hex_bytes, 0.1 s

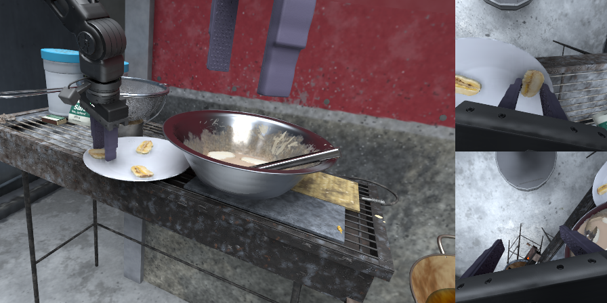R 17 26 274, 0 100 0, -39 0 92, 110. L -254 292 623, -10 96 25, -79 -23 57, 38. Camera 1179, 5 38 92, 99 -14 0

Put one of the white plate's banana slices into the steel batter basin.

800800800800800800000800800800800800800B20
